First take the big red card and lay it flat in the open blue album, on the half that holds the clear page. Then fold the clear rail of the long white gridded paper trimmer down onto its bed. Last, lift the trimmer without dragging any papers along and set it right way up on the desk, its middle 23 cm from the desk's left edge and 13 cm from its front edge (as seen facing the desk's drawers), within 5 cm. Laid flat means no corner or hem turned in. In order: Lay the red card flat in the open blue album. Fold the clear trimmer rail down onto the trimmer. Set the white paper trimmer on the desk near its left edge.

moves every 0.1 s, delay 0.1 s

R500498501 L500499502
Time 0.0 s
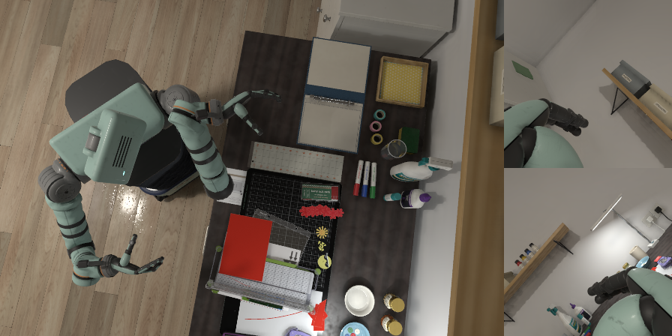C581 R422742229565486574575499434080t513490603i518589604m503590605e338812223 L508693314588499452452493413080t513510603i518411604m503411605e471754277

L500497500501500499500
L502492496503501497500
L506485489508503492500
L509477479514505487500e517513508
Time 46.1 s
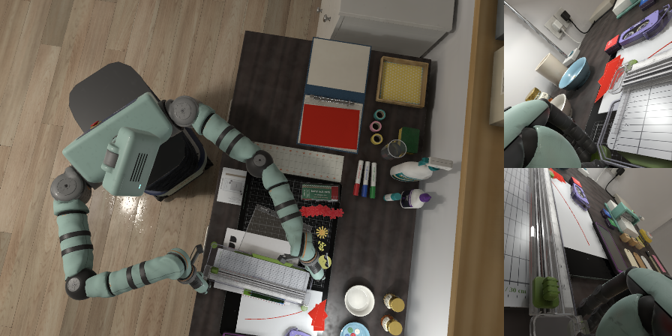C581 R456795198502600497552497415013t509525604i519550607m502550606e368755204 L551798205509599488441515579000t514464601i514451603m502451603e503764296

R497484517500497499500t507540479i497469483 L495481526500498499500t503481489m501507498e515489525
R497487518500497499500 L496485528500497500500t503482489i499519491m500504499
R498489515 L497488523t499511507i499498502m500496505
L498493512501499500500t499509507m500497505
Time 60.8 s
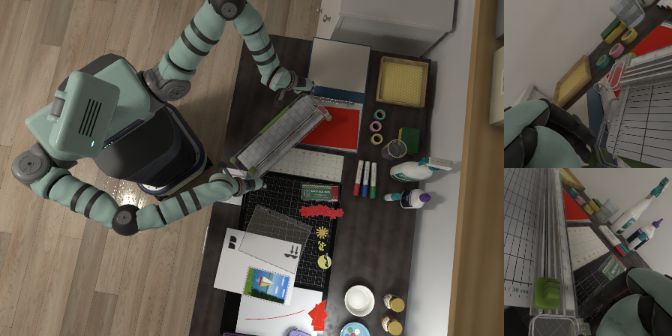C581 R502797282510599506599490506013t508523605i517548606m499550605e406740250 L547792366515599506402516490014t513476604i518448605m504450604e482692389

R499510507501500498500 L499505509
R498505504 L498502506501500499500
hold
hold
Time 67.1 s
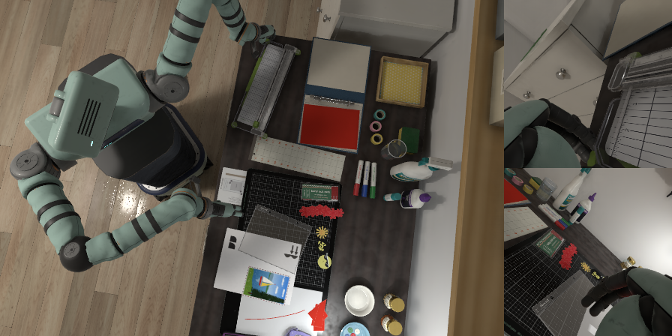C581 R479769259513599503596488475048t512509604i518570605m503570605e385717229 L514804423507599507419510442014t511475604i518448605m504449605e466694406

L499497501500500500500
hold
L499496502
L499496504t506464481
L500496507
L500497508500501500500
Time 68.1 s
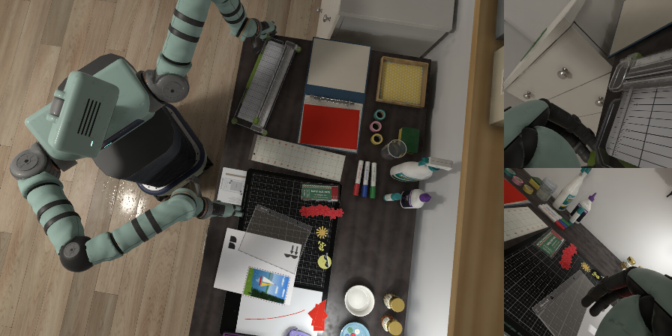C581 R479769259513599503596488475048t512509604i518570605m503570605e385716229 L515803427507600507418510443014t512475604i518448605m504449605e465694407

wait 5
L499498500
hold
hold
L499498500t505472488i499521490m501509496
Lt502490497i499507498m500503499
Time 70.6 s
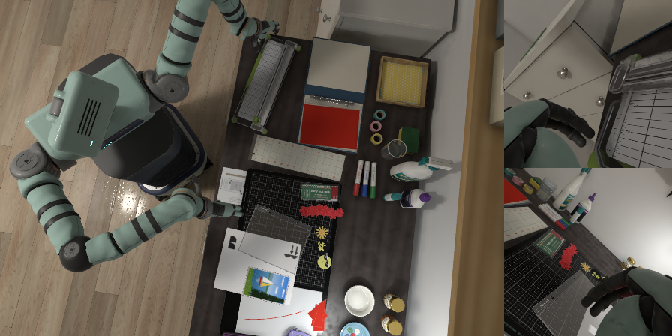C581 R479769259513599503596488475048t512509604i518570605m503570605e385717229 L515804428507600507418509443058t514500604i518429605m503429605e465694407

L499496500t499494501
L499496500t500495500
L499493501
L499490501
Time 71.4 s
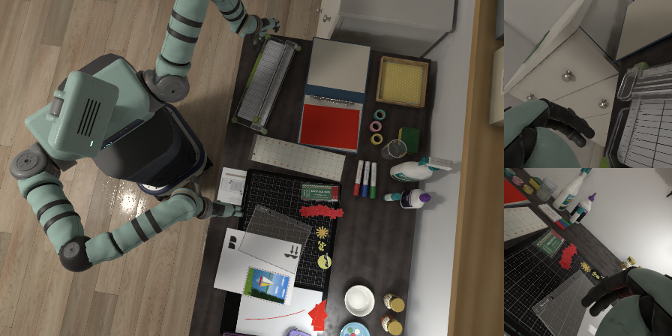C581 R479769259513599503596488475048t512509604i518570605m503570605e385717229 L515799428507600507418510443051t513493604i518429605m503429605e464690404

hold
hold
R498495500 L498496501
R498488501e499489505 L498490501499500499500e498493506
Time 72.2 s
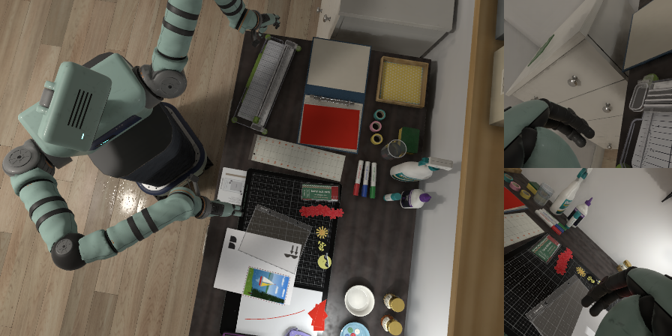C581 R479761259514599502596487475048t512509604i518570605m503570605e384707233 L515792428508600506418510443051t513493604i518429605m503429605e461684408

R499480499e499478510 L500478499e497482511
R500482499e499480510 L500481499e500484511
R500480499e499479510 L499479499e499482510
R498480500e499479510 L499478501e499482510
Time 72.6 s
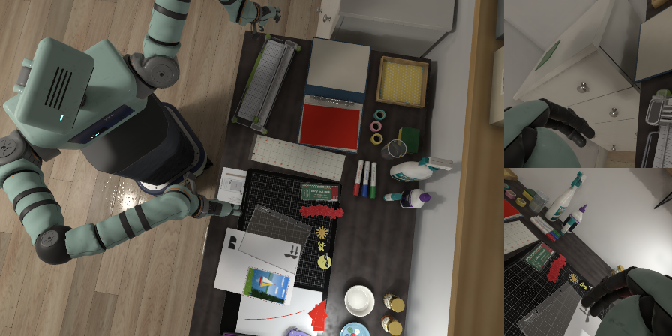C581 R479751259514599502596487475048t512509604i518570605m503570605e382696237 L515782428507600506418510443051t513493604i518429605m503429605e458675413

R498481500500500500500e499480509 L498480501e500483510
R499487500e501484509 L498484500e503486510
R499495499501500500500e502491507 L499491499e505493507
L500497500501500500500e503499503
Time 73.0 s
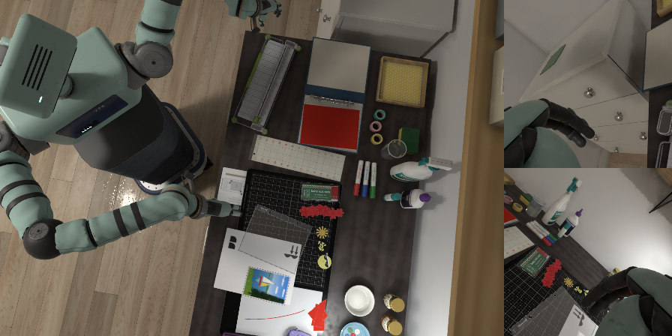C581 R479744259513599502596488475048t512509604i518570605m503570605e382687241 L515774428508600506418510443051t513493604i518429605m503429605e457667418

hold
L499497499
L498497500500500500500
R498497501
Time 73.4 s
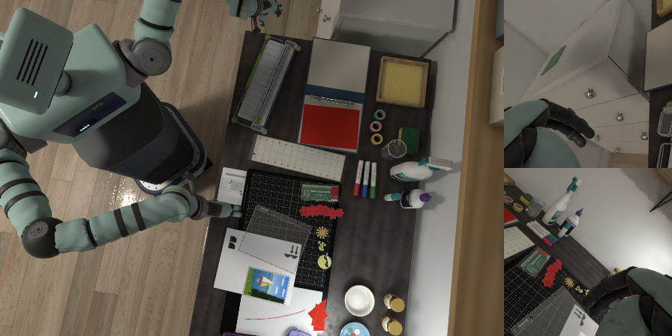C581 R479744259513599503596488475048t512509604i518570605m503570605e382686241 L515773428507599507418510443051t513493604i518429605m503429605e458667419

L498498501
hold
hold
hold
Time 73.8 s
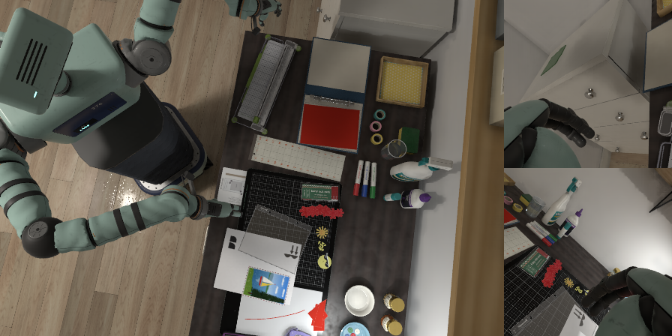C581 R479744259513599503596488475048t512509604i518570605m503570605e382686241 L515773428507599507418510443051t513493604i518429605m503429605e458667419

hold
hold
hold
hold
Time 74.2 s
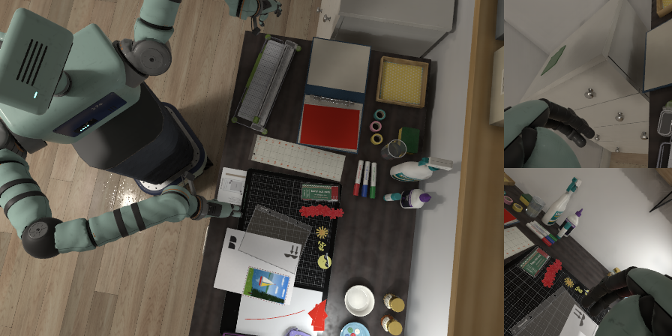C581 R479744259513599503596488475048t512509604i518570605m503570605e382686241 L515773428507599507418510443051t513493604i518429605m503429605e458667419

hold
hold
hold
hold
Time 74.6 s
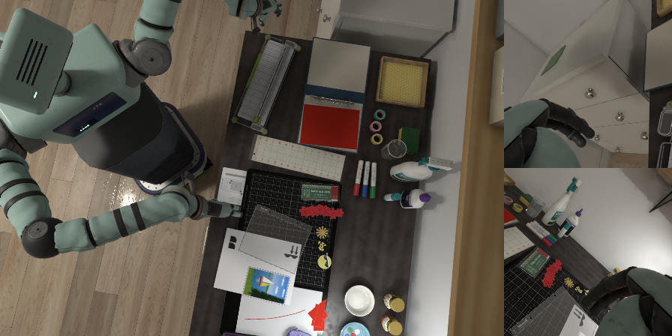C581 R479744259513599503596488475048t512509604i518570605m503570605e382686241 L515773428507599507418510443051t513493604i518429605m503429605e458667419

done
